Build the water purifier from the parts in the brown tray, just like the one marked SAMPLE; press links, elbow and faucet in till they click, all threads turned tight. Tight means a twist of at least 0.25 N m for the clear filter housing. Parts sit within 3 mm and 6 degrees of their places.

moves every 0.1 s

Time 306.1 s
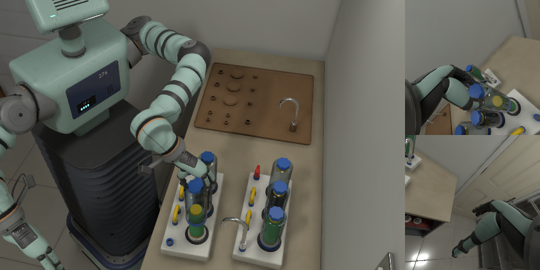C548 R417694338500600500574500433081t513490603i518589604m503590605e345697367 L494703388501600501402500521032t512484604i518439605m503438605e493660465

L499535502
L500534502
L500529502
L500521502499501500500
L500510502500505500500e505513502
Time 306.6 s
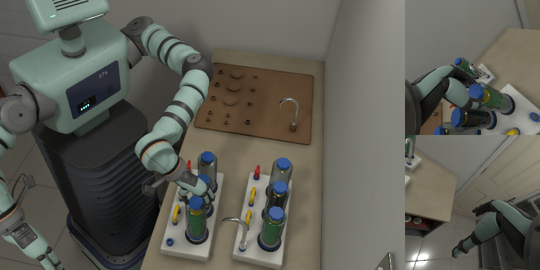C548 R417694338500600500574500433081t513490603i518589604m503590605e345697367 L494719388501600501402500521032t511484604i518440605m503438605e496670464

L499502502500509500500
L499499503500512500500
L499499503500515500500
L500499503500516500500t502480495
L500499503500516500500
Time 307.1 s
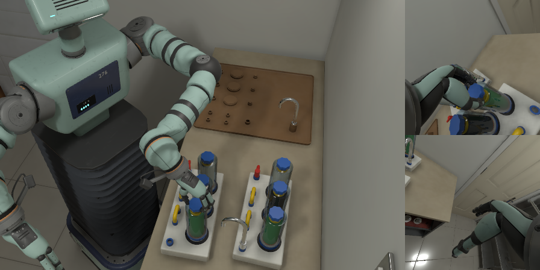C548 R417695338500600500574500433081t513490603i518589604m503590605e345697367 L494721388501600501410501544032t512484604i518439606m503438605e501673468

L499499503500516501500
L499499502500516501500
L499499502500514500500
L500499502500511500500
L500499502500506500500
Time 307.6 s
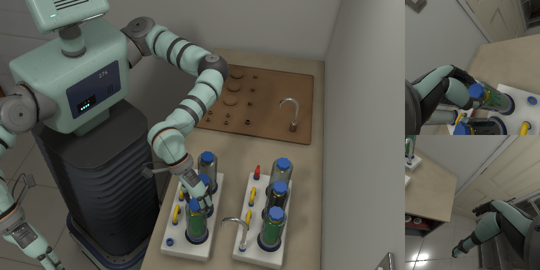C548 R418694338500600500574500433081t513490603i518589604m503590605e345697367 L494721388501600500424501564032t513484604i518439606m503438605e506676472

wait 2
Lt500490498i499507499m501504499
Lt500499500i500500501m500501500
Lt500501500i500499500m500499500
Lt500501500i500498500m500498500
Lt500502500m500498500
Lt500502500i500497500m500497500
Lt500505500i500493500m500495500
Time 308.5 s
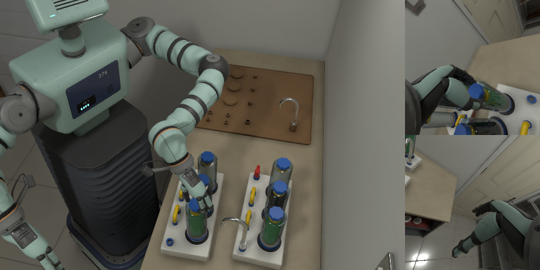C548 R417694338500600500574500433081t513490603i518589604m503590605e345697367 L494721388501600500426501567039t513487605i518436606m503434606e507677473

Lt500504500i500492499
Li500496499m500496500
Lt500501500i500500499
L500497502i500501500m500500499
L500495503499500501500m500501500
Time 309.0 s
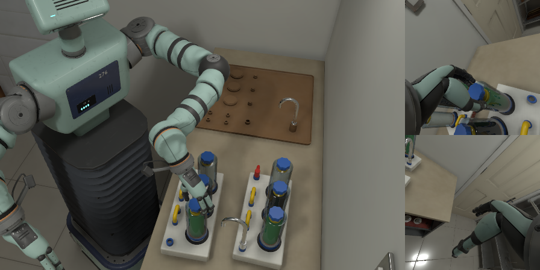C548 R417694338500600500574500433081t513490603i518589604m503590605e345697367 L494721388501600500426501567047t513491605i518431605m503431605e507677473

L495495499
L487497492t500499500
L479498490
L475499495
L479499506
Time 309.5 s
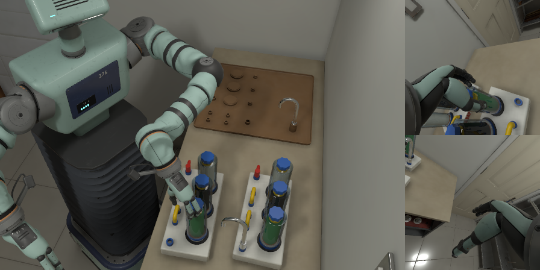C548 R417695338500600500574500433081t513490603i518589604m503590605e345697367 L484720385500600500426500567046t513490605i518431605m503431605e502676468

L488498517
L496498523
L501498525
L508499524
L515500523m498499500
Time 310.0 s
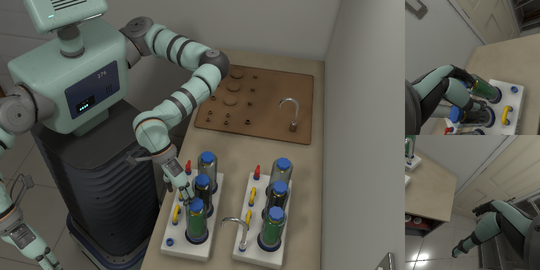C548 R417695338500600500574500433081t513490603i518589604m503590605e345697367 L482720394501600499426501568044t513490605i518431605m505435605e507673474

L520501518m498496501
L524502511m498496500
L522501502
L519500494i499492501m500499500
L512500487i500490501
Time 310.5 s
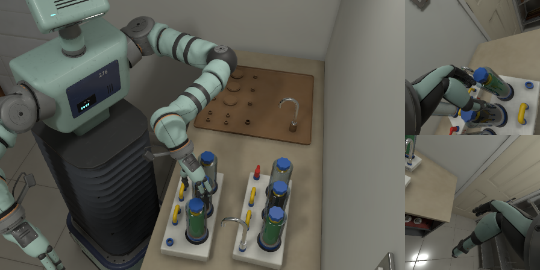C548 R418694339500600500574500433081t513490603i518589604m503590605e345697367 L494720398500600499426500567043t513490605i517437605m503431605e512675480

L505500481i501489501m501500500
L496499479i501491500
L488499479
L482498484i502500500
L479498491i501503500m500501500
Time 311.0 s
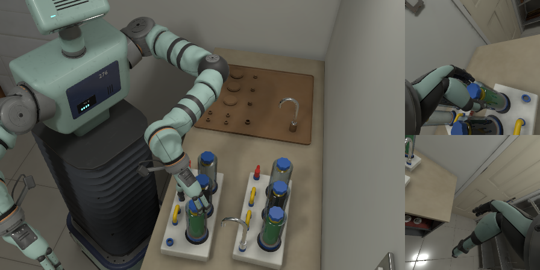C548 R417695338500600500574500433081t513490603i518589604m503590605e345697367 L490721388500600500425500567050t513490605i518426605m503426605e506676472

L479499499i501505500m500504500
L482499507i500504500m500507500
L486499514m500510500
L493499520m499512499
L502499524i500501500m498512499
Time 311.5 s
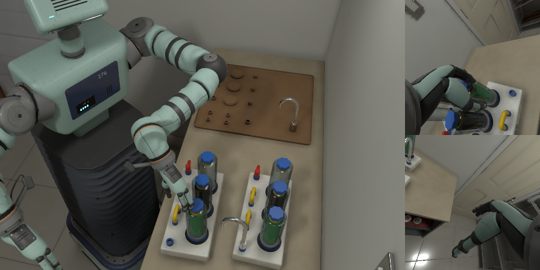C548 R417695338500600501574500433081t513490603i518589604m503590605e345697367 L482721392500600499426501568045t513490605i518431605m506433605e505674472

L512499526m497508498
L519500521
L522501513m498499500
L522501505i499496500m500495501
L520501497i499493500m500494501
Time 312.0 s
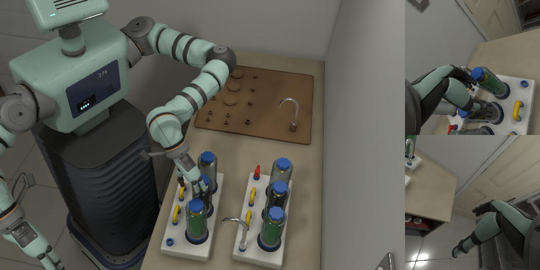C548 R417694339500600500574500433081t513490603i518589604m503590605e345697367 L491721399500600499426501567040t513490605i517439605m503435605e512675480

L515500490i500490501
L509500484i501487501
L501500479i501487500
L491499478i502491500
L484499482i502497500
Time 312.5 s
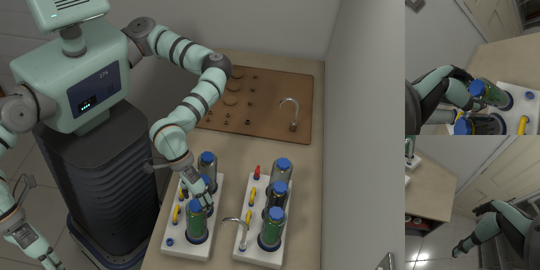C548 R418695338500600500574501433081t513490603i518589604m503590605e345697367 L493722390500600500425500567049t513490605i517425605m503430605e508677475

L480498489i501503500
L479498496i500506500m501503500
L480499504
L484499511i500503500m501509499
L490499518m500511499
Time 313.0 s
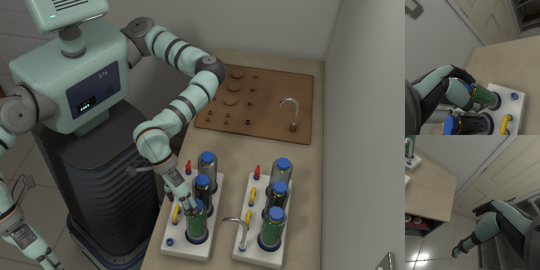C548 R417695338500600501574500433081t513490603i518589604m503590605e345697367 L483722389500600499426501567048t513490605i518431605m506426606e504675470

L499499523m499511499
L508499525m498509499
L516500523m497503499
L521501518m498499500
L523501509m498498501
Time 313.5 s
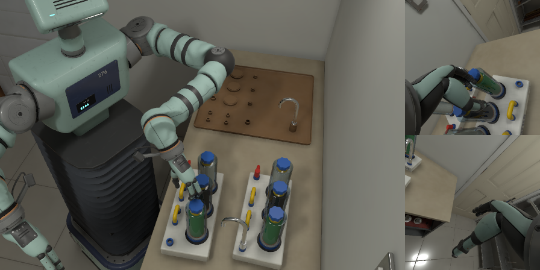C548 R417694339500600500574500433081t513490603i518589604m503590605e345697367 L488722399500600499426501567040t513490605i518437605m503437604e511675478

L522501501i499494501m500495501
L518501493i499491501
L512500486i500488501
L504500480i501487500m500498500
L495500478i501490500
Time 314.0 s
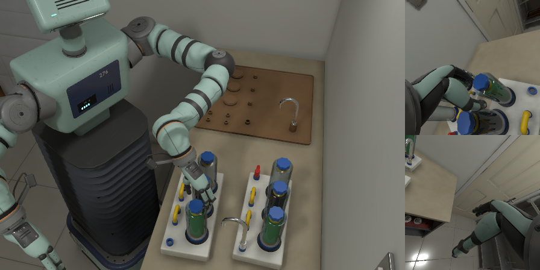C548 R418694338500600500574500433081t513490603i518589604m503590605e345697367 L494722393500600500425500567047t513490605i516427605m503432605e510677477

L492499483i502496500
Li502501500
L499498501i501505500
Li500505500
Li500504500
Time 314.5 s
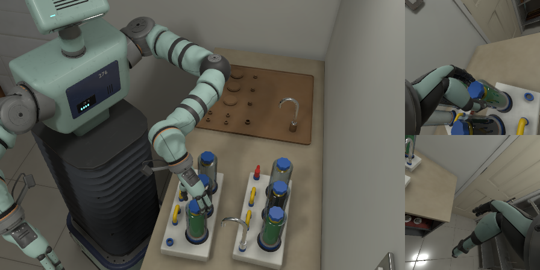C548 R417694338500600500574500433081t513490603i518589604m503590605e345697367 L493722389500600500426500567047t513490605i518430605m503430605e507677474

Lm500502500
hold
L499498501
Lm501502500
hold
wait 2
